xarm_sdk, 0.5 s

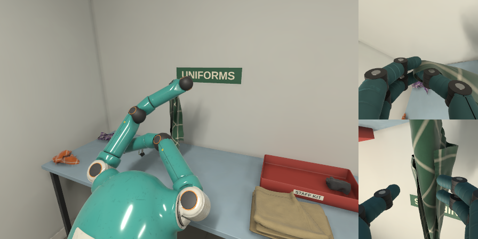R 505 172 222, 86 -50 -9, 51 86 1, 50, tips 0 -34 146, 12 33 147, -12 33 147. L 630 126 534, 69 68 -25, 25 -54 -80, 0, tips 0 4 146, 12 -4 146, -12 -4 147. Base. Camera -437 -462 735, 84 44 -32, 46 -89 -3
right.set_servo_cartesian([505.1, 171.9, 222.3, 172.7, 84.7, 142.3])
right.set_gripper_position(336)
right.move_thumb(0.0, -33.9, 145.7)
right.move_index(11.5, 33.1, 147.0)
right.move_middle(-11.5, 32.9, 146.9)
left.set_servo_cartesian([630.4, 126.3, 534.4, -107.0, -32.9, -36.0])
left.set_gripper_position(0)
left.move_thumb(0.0, 4.0, 145.7)
left.move_index(11.5, -4.0, 146.2)
left.move_middle(-11.5, -4.1, 147.4)
base.move(0.0, 0.0, 0.0)

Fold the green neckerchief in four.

right.set_servo_cartesian([505.1, 172.2, 222.3, 172.8, 84.7, 142.4])
right.set_gripper_position(338)
right.move_thumb(0.0, -34.4, 145.9)
right.move_index(11.5, 32.9, 147.2)
right.move_middle(-11.5, 32.2, 146.4)
left.set_servo_cartesian([630.7, 126.7, 533.8, -104.8, -16.9, -41.1])
left.move_thumb(0.0, -12.1, 137.1)
left.move_index(11.5, 7.6, 140.8)
left.move_middle(-11.5, 11.1, 140.3)
base.move(0.1, 0.2, 0.0)
